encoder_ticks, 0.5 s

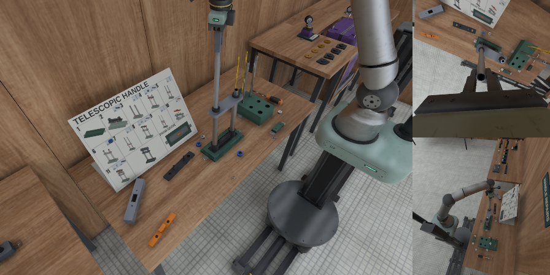R joints 86 25 38 78 -15 83 12, 310 -461 1234, 0 0 -100, -87 -49 0, 19. Torso joints 584. Base. Camera 897 41 1633, -49 -46 -74, -69 72 0
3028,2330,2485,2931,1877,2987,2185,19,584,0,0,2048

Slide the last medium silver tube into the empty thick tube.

3039,2334,2500,2947,1869,2973,2193,1,584,0,0,2048
